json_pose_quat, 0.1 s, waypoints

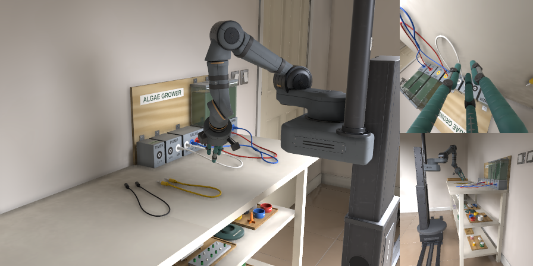R 494 3 944, 42 -53 -74, -40 62 -68, 29. Base. Camera -342 1322 1414, 55 -80 -24, -83 -56 -1
{"arm": {"position": [0.494, 0.003, 0.944], "rotation": [0.131, -0.273, 0.891, -0.339], "gripper": 0.029}, "base": [0.000, 0.000, 0.000]}

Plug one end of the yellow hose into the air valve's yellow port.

{"arm": {"position": [0.508, 0.066, 0.963], "rotation": [0.121, -0.591, 0.676, -0.423]}, "base": [0.000, -0.001, 0.000]}
